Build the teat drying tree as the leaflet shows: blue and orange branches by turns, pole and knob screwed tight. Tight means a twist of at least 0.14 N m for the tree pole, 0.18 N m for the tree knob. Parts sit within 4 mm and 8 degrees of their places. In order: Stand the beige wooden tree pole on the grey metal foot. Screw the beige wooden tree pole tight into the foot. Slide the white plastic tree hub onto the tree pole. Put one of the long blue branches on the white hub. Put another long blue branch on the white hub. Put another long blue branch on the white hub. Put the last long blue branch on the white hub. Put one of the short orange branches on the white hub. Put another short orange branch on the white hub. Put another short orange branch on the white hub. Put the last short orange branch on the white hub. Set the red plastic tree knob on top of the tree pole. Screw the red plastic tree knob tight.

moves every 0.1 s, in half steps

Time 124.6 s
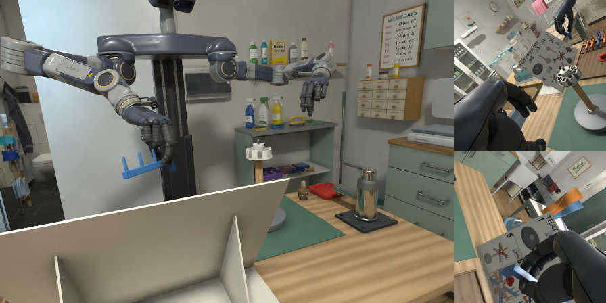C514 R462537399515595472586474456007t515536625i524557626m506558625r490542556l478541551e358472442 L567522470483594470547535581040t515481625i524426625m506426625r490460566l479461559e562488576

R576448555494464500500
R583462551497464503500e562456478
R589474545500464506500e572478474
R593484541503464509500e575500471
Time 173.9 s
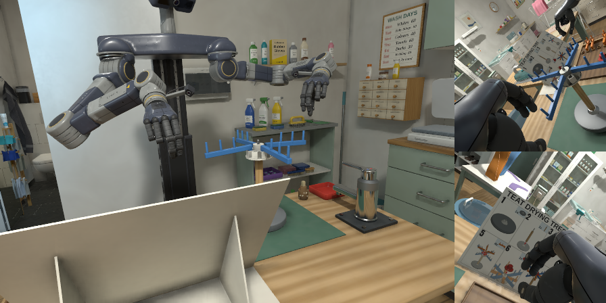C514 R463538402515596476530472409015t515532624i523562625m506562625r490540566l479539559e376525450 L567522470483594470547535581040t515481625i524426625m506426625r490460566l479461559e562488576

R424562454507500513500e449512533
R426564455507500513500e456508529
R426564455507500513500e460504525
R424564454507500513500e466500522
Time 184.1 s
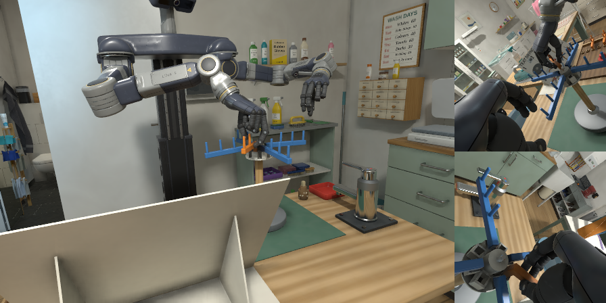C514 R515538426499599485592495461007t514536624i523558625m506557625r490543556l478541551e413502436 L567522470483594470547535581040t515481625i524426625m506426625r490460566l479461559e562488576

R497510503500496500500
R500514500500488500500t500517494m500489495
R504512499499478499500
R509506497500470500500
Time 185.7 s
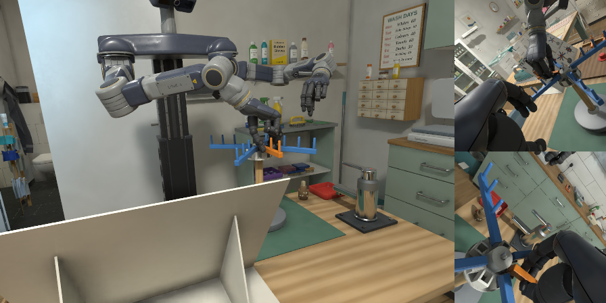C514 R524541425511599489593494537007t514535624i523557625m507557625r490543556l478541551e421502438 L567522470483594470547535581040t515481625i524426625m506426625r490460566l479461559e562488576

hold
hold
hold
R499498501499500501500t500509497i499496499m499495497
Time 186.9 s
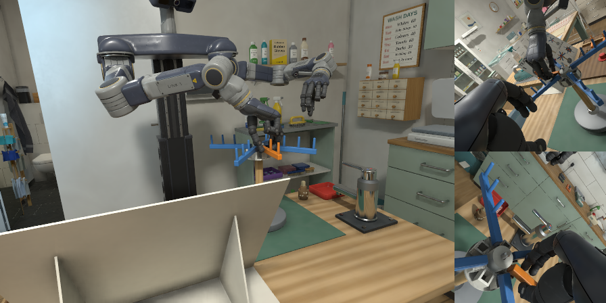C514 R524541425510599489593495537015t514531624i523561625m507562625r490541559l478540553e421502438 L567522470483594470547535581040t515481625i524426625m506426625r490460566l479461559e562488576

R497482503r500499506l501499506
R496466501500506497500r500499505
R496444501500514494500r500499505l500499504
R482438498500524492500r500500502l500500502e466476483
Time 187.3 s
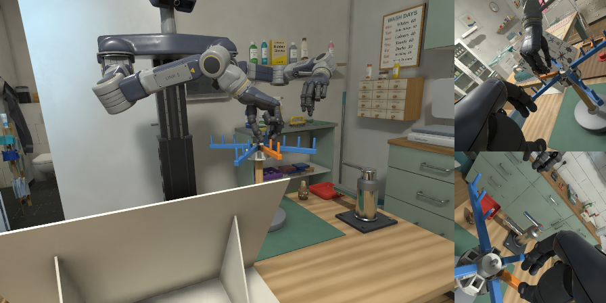C514 R524532425512599488595492530016t514531624i523562625m507563625r490540565l478539559e420500437 L567522470483594470547535581040t515481625i524426625m506426625r490460566l479461559e562488576

R459448492499530490500r500500502e439488481
R434468486497534489500r500500501e421508485
R414488483499534487500e403522492
R404500479499534487500
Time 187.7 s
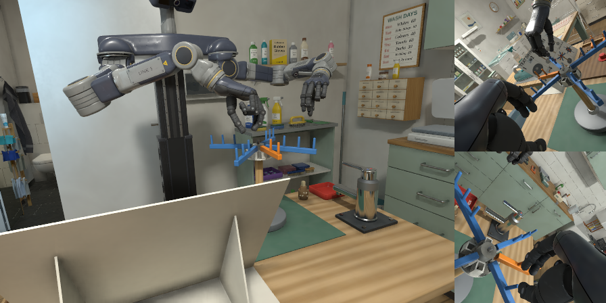C514 R509526422517597483598483505016t514531624i523562625m507563625r490540566l478539559e403500434 L567522470483594470547535581040t515481625i524426625m506426625r490460566l479461559e562488576

R403504478500534489500
R404504482500534489500
R404504482500534489500
R404506479499534490500e415536536
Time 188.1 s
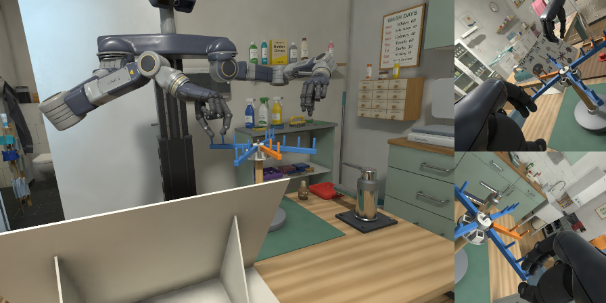C514 R488527417521595477594474480016t514531624i523562625m507563625r490540566l478539559e381509439 L567522470483594470547535581040t515481625i524426625m506426625r490460566l479461559e562488576

R403510475500534492500e420534541
R404520473502534493500e430538549
R408534469504534499500
R416546465506532503500
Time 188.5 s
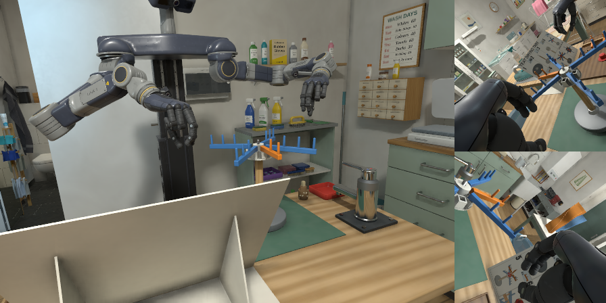C514 R468533410518595474585471456016t514531624i523562625m507563625r490540566l478539559e365518449 L567522470483594470547535581040t515481625i524426625m506426625r490460566l479461559e562489576

R421556462507530504500
R424562462508530506500
R425564464508530509500e478524538
R427562462508532509500e483520534
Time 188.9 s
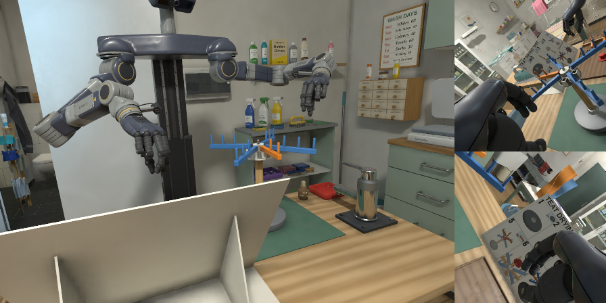C514 R451547402508597477574478436016t514531624i523562625m507563625r490540566l478539559e359525459 L567522470483594470547535581040t515481625i524426625m506426625r490460566l479461559e562489576

R426562461508532506500e488520531
R426562461508530506500
R426562461508530506500
R427562462508532506500
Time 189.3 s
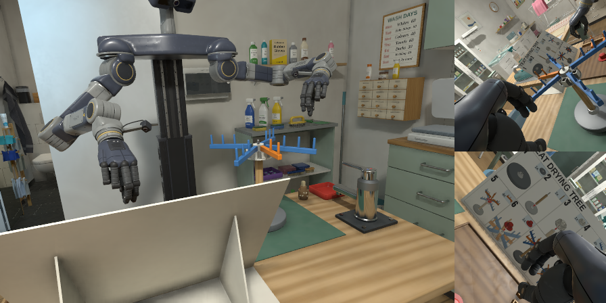C514 R435561393500598482557486419016t514531624i523562625m507563625r490540566l478539559e357530466 L567522470483594470547535581040t515481625i524426625m506426625r490460566l479461559e562489576

R427562462507532507500
R427562462507530507500e501506510
R431562464508526506500
R440562470506520506500
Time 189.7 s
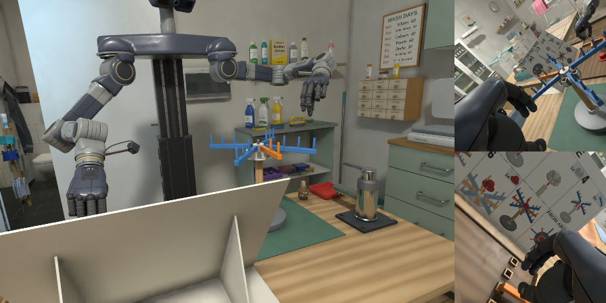C514 R420575385492599490539494408016t514531624i523562625m507563625r490540566l478539559e357532469 L567522470483594470547535581040t515481625i524426625m506426625r490460566l479461559e562488576

R454564478503514503500
R469556485
R482540493500502500500
R489522497
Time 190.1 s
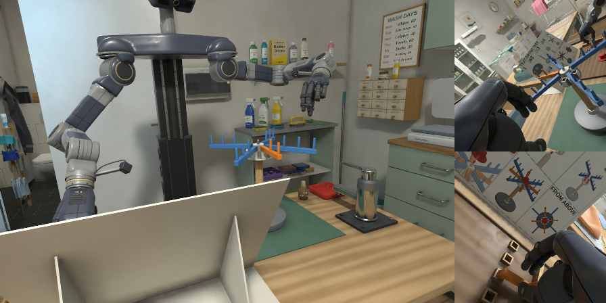C514 R414586382491599491535495406016t514531624i523562625m507563625r490540566l478539559e359535472 L567522470483594470547535581040t515481625i524426625m506426625r490460566l479461559e562488576

hold
hold
hold
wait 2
R501500501
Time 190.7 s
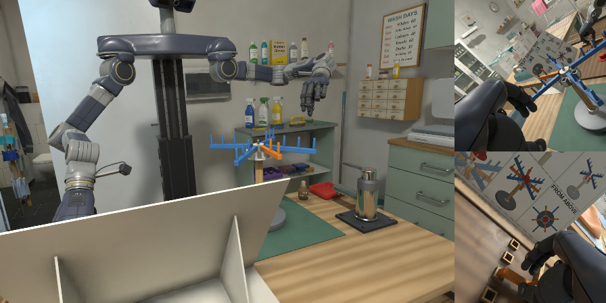C514 R413586382491599491535495406016t514531624i523562625m507563625r490540566l478539559e359535472 L567522470483594470547535581040t515481625i524426625m506426625r490460566l479461559e562488576

hold
hold
hold
R499508501500494500500
R497516500499488501500
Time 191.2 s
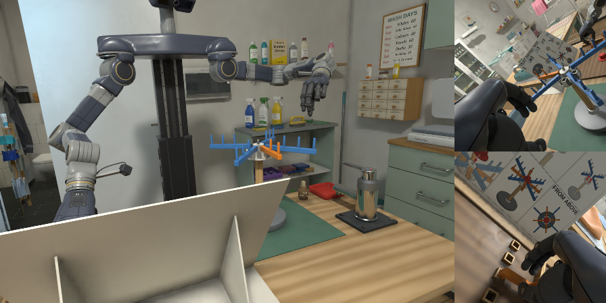C514 R414587382491599491537495407016t514531624i523562625m507563625r490540566l478539559e359535472 L567522470483594470547535581040t515481625i524426625m506426625r490460566l479461559e562488576

R496518499
R497518500
R500516503e500500497
R500512503
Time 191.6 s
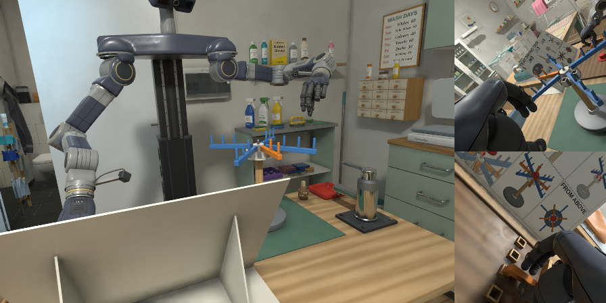C514 R414591381490599490540495408016t514531624i523562625m507563625r490540566l478539559e359535472 L567522470483594470547535581040t515481625i524426625m506426625r490460566l479461559e562489576

hold
hold
hold
Rt501504500i500496500m500495500
hold
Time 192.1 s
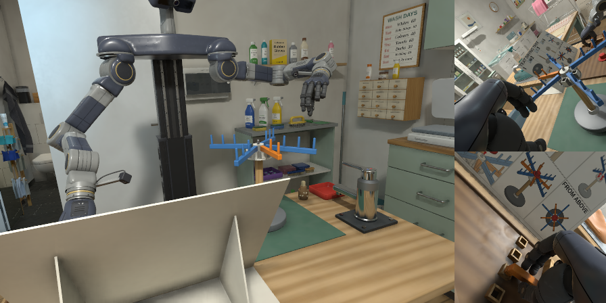C514 R414592381490599490540495408014t515532624i523561625m507562625r490540566l478539559e359535472 L567522470483594470547535581040t515481625i524426625m506426625r490460566l479461559e562489576

Rt500504500i500496500m500495500
Rt500499500i500496500m500499500
Rt500504499i500499500m499497499
Rt501512496i499496498m499494497r500500497l501500498
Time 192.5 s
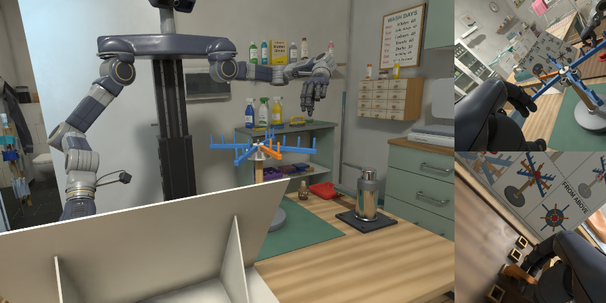C514 R414592381490599490540494408010t515533624i524558626m507558626r490540566l478539559e359535472 L567522470483594470547535581040t515481625i524426625m506426625r490460566l479461559e562489576

Rt502520493i499493497m499491496
Ri499492497r500500497l501500497
R499492501t502519493i499491497m500491496r500500497
R499482501i498491497r500500497l501500498
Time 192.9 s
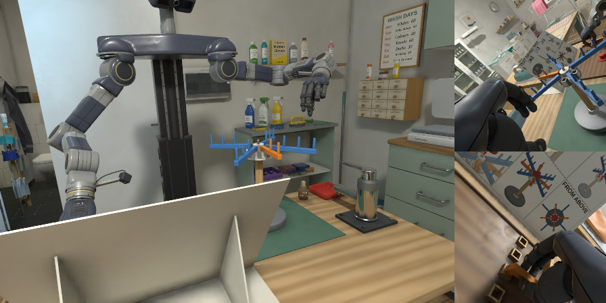C514 R414591381490599490540495408007t515536624i524558625m506558625r490540563l479539556e359535472 L567522470483594470547535581040t515481625i524426625m506426625r490460566l479461559e562489576

R499462501r500500497l501500498
R499442501r500500497l500500498
R508426506500500497500
R528416517497500494500r500501497l500500498e492484489
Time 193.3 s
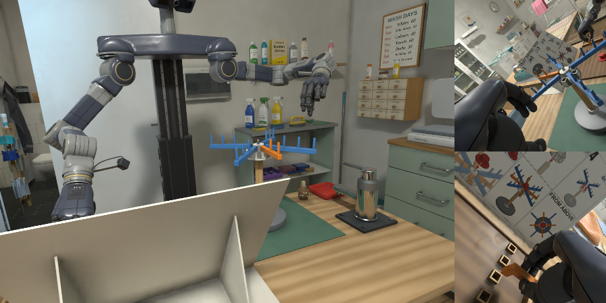C514 R415580382491599490540494408007t515536624i523558625m507558625r490540559l479539554e357533471 L567522470483594470547535581040t515481625i524426625m506426625r490460566l479461559e562489576

R548416529494500491500e499490490
R560426536493500490500e509500492
R570434540493500487500r500501499l500501499e519508490
R573436540493500487500e523508486
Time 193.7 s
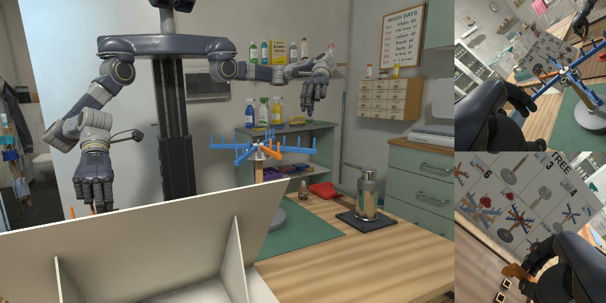C514 R428563389499599485539486409007t515536624i523558625m507558625r490541557l479539552e358532469 L567522470483594470547535581040t515481625i524426625m506426625r490460566l479461559e562489576

R573436540493500487500e526504481
R570434540493502487500r499501499l500501499
R569436542493502487500
R570436540492500489500
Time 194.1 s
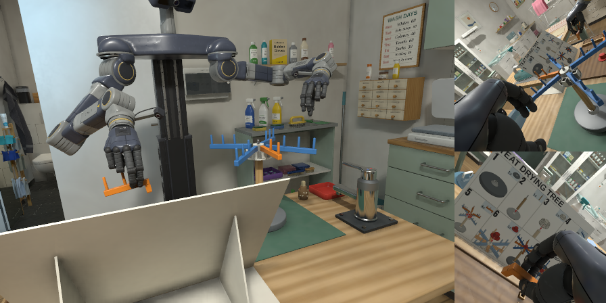C514 R444549397508598479536478409007t515536624i523558625m507558625r490542556l478541551e364534465 L567522470483594470547535581040t515481625i524426625m506426625r490460566l479461559e562488576

R572436542492500489500e540490461
R572436542493500487500e543484455
R574440542496500490500
R579450543
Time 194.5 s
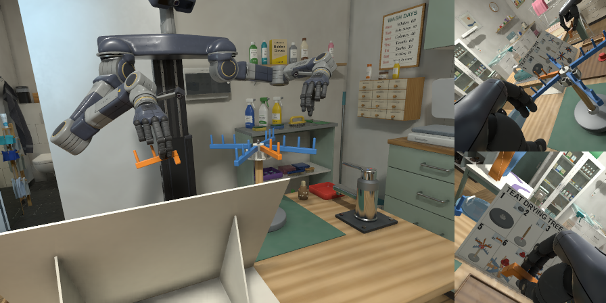C514 R461535406516595475534471411007t515536624i523558625m507558625r490542556l478541551e374531455 L567522470483594470547535581040t515481625i524426625m506426625r490460566l479461559e562489576

R583462548501502501500
R587474552504504507500e601460446
R591484553507504513500e612452452
R591492553511504517500e621452466
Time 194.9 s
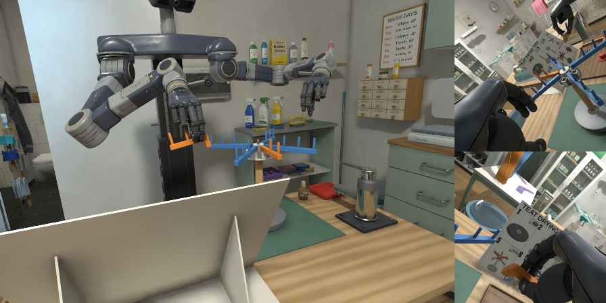C514 R480530416510597477533475409007t515536624i523558625m507558625r490542556l478541551e396523444 L567522470483594470547534581040t515481625i524426625m506426625r490460566l479461559e562488576

R591496553513502519500e625454485
R591498556513502519500e623454500
R586502553513504519500e614458511
R577508548513504516500e600466522
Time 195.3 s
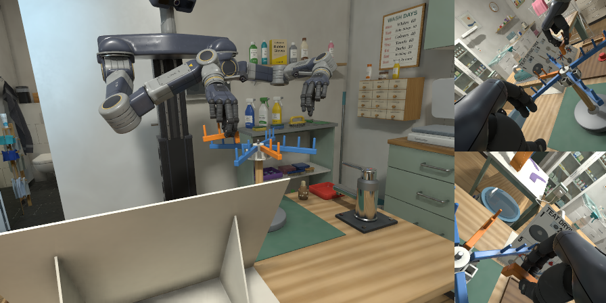C514 R500530428496599487533489406007t515536624i523558625m507558625r490542556l478541551e423513443 L567522470483594470547535581040t515481625i524426625m506426625r490460566l479461559e562488576

R558516536508502511500e566480522
R527522519
R504520504
R496510501
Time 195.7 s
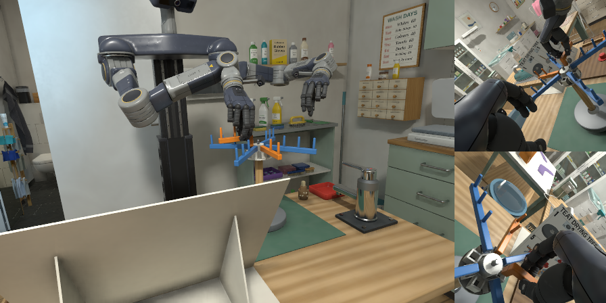C514 R508534433490599491533495406007t515536624i523558625m507558625r490542556l478541551e432511447 L567522470483594470547535581040t515481625i524426625m506426625r490460566l479461559e562488576

hold
hold
hold
R499502501500498500500
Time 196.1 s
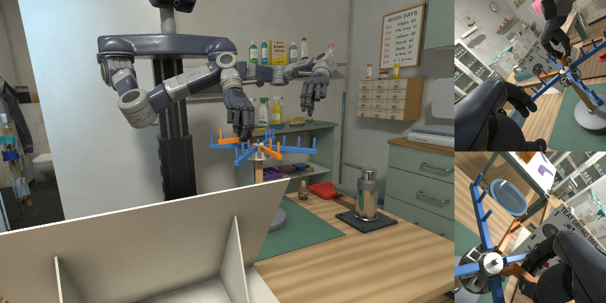C514 R508534433490599491533494406007t515536624i523558625m507558625r490542556l478541551e432511447 L567522470483594470547535581040t515481625i524426625m506426625r490460566l479461559e562488576

R496504501499496501500
R494504500
R494504500
R496506501
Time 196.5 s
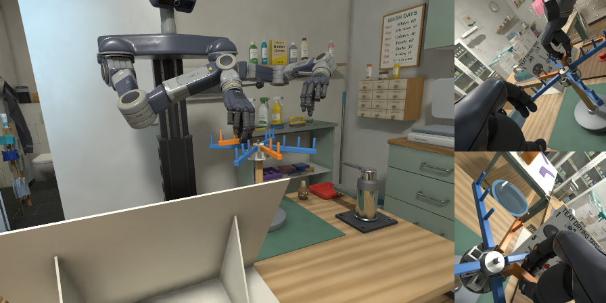C514 R508536433490599490535494406007t515536624i523558625m507558625r490542556l478541551e431512447 L567522470483594470547535581040t515481625i524426625m506426625r490460566l479461559e562488576

R497506503t501518494r500501499l500501500
R499506501
R497506500
R496504501
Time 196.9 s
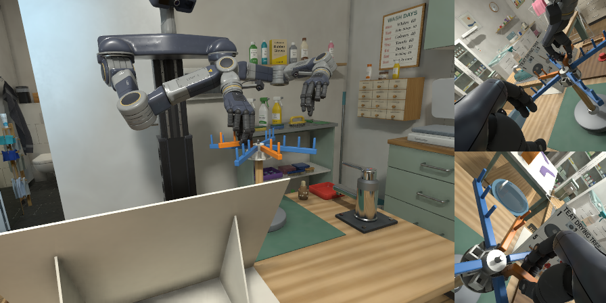C514 R508537433490599490534494406007t515536624i523558625m507558625r490543556l478542551e431513447 L567522470483594470547535581040t515481625i524426625m506426625r490460566l479461559e562488576

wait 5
R496498501
hold
hold
hold
R497506500
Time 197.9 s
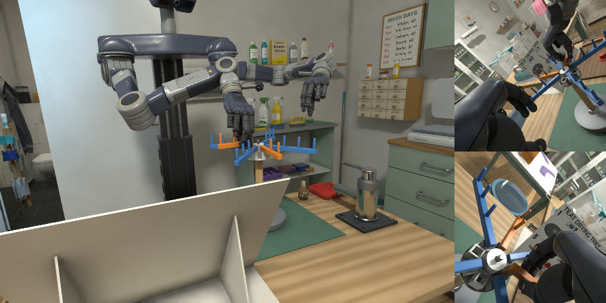C514 R508538433490599490534494406007t515536624i523558625m507558625r490543556l478542551e430513447 L567522470483594470547535581040t515481625i524426625m506426625r490460566l479461559e562488576

R499512501501498501500
R500514497501490501500
R500512494500480500500
R502506490500472500500
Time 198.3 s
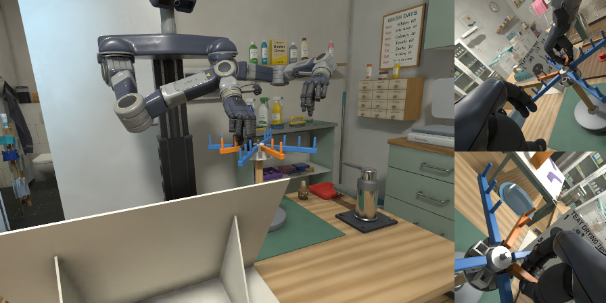C514 R508541432490599489544495410007t515536624i523558625m507558625r490543556l478542551e428515447 L567522470483594470547535581040t515481625i524426625m506426625r490460566l479461559e562488576

R503500489500466500500
R504498487499464499500
R504498487500464497500e469498485
R506500489501464499500
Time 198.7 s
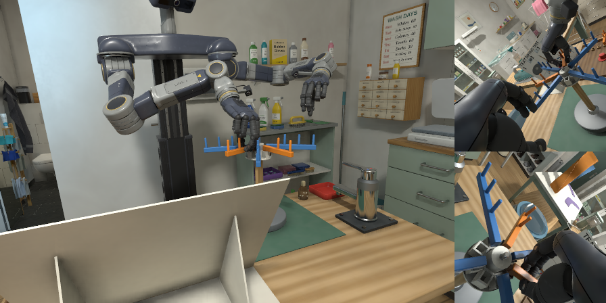C514 R510541429493599487566495425007t515536624i523558625m507558625r490543556l478542551e422515444 L567522470483594470547535581040t515481625i524426625m506426625r490460566l479461559e562488576

R507498490500464500500
R507498490499464499500
R509498492500464497500
R509498492501466499500
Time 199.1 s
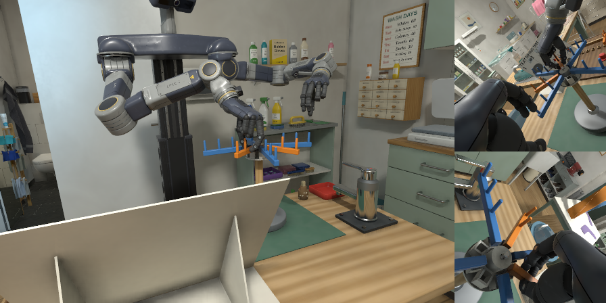C514 R513541427497599486584495446007t515536624i523558625m507558625r490543556l478542551e417515442 L567522470483594470547535581040t515481625i524426625m506426625r490460566l479461559e562488576

R510498493500466500500
R510498493500464500500
R511498494500464500500e493488493
R511498494500464500500e496486493
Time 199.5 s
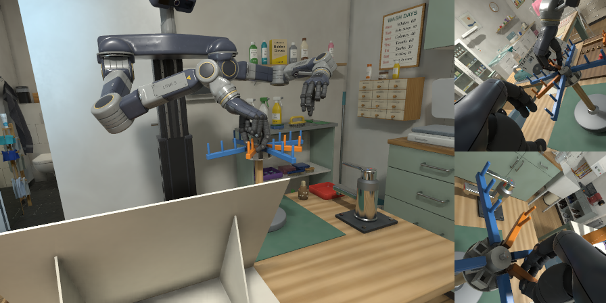C514 R516541425501599486596495471007t515536624i523558625m507558625r490543556l478542551e415514441 L567522470483594470547535581040t515481625i524426625m506426625r490460566l479461559e562488576

R511498497500464497500
R511498497500464497500t503518493m498490495
R511498497500464500500
R513498499500464500500
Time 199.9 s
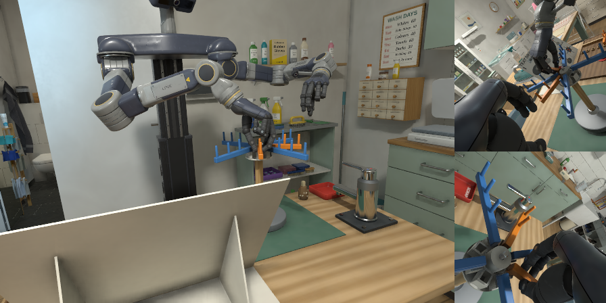C514 R519541424505599487600495498007t515536624i523558625m506558625r490543556l478542551e416512440 L567522470483594470547535581040t515481625i524426625m506426625r490460566l479461559e562488576

R513498502499464499500
R513498502500464500500
R513498502500466500500
R511498503499468499500
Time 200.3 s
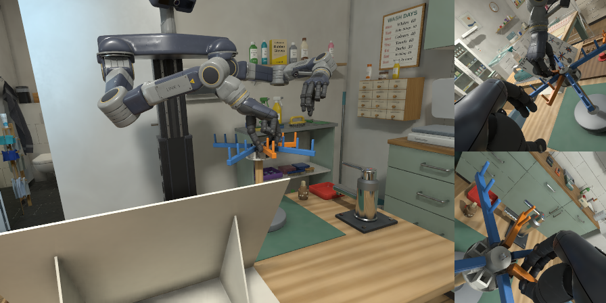C514 R523541425508599488597495524007t515536624i523558625m505558625r490543556l478542551e421509441 L567522470483594470547535581040t515481625i524426625m506426625r490460566l479461559e562488576

R508498503500472497500
R504498501500484500500
R499498501500494500500
R497498500
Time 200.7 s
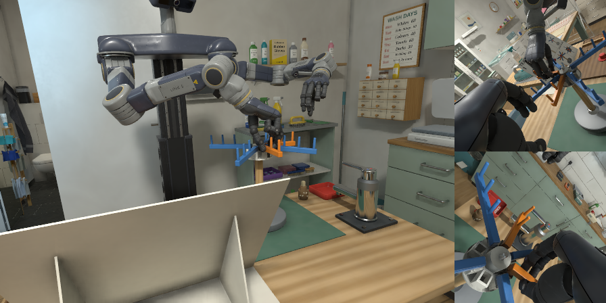C514 R524540425510599490593494535007t515536624i523558625m505558625r490543556l478542551e424508442 L567522470483594470547535581040t515481625i524426625m506426625r490460566l479461559e562488576

Rt501517494m500491496
Rt501513495i499493497m500493497
Rt500505499i500498499m500498499
Rt500499500i500501500m500501500
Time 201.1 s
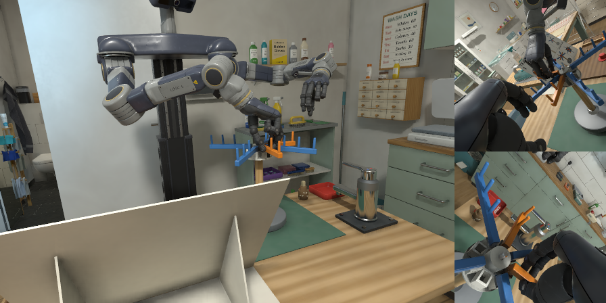C514 R524540425510599490594494535008t515535624i524558625m506558626r490543556l478542551e424508442 L567522470483594470547535581040t515481625i524426625m506426625r490460566l479461559e562488576

Rt500498500i500502500m500502500
Rt500497500i500503500m499503500
hold
Rt500499500m500502500r500500501
Rr500499502l500500503
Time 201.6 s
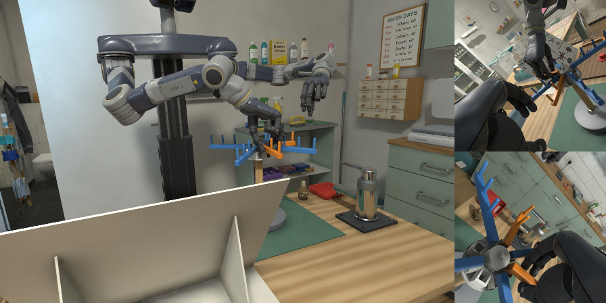C514 R524540425510599490594494535014t515532624i524561625m505561626r490543556l478542551e424508442 L567522470483594470547535581040t515481625i524426625m506426625r490460566l479461559e562488576

Rt500499500i500501500r500498506l501498505
R497488503r500499504l501498506
R496476501500502500500r500499506l501499503
R496454501500510497500m501500500r500499505l500500502e494480489
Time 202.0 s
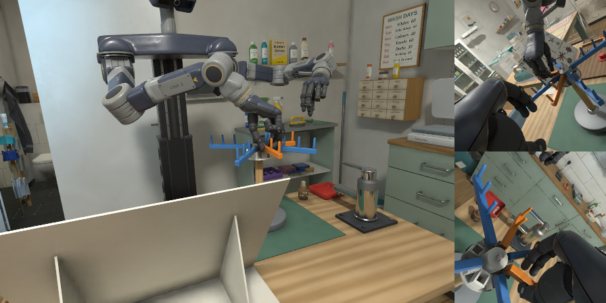C514 R524538425510599490594494534016t515531624i524562625m506562626r490541561l478540557e424507441 L567522470483594470547535581040t515481625i524426625m506426625r490460566l479461559e562488576

R490438501499520493500l500500502e482480484
R467440501499526490500r500500502
R442456498497532489500r500500501
R417480495499534487500l501499501
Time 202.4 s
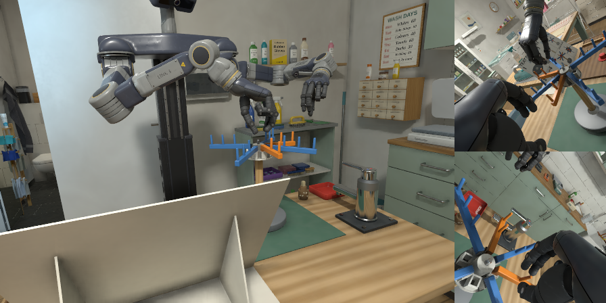C514 R518527424514598486598488516016t515531624i524562625m507562626r490540566l478540559e414507438 L567522470483594470547535581040t515481625i524426625m506426625r490460566l479461559e562488576

R401496493500534489500
R395502493500534489500e405548514
R398504493499532490500e409548524
R398504493499532490500e415550536
